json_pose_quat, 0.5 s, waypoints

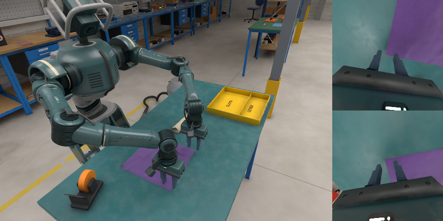R 551 -162 38, 0 0 -100, -100 -5 0, 34. L 541 71 38, 0 0 -100, -100 -5 0, 34. Base. Camera 847 -593 693, -47 70 -53, 84 53 -5
{"right": {"position": [0.551, -0.162, 0.038], "rotation": [0.001, 0.724, -0.689, 0.001], "gripper": 0.034}, "left": {"position": [0.541, 0.071, 0.038], "rotation": [0.002, -0.724, 0.690, -0.001], "gripper": 0.034}, "base": [0.000, 0.000, 0.000]}

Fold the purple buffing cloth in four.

{"right": {"position": [0.546, -0.154, 0.017], "rotation": [0.000, 0.724, -0.690, 0.008]}, "left": {"position": [0.536, 0.074, 0.014], "rotation": [0.005, -0.727, 0.687, -0.005]}}
